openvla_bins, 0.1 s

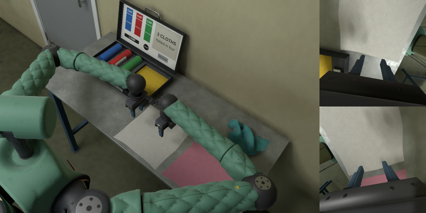R 30 115 1442, -3 60 80, 70 -55 45, 54. L -113 25 1501, -4 61 79, -64 60 -49, 46. Base. Camera 1317, 3 -61 -79

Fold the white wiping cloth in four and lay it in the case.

129 137 136 129 125 126 126 128 136 137 128 128 128 106 128 128 128
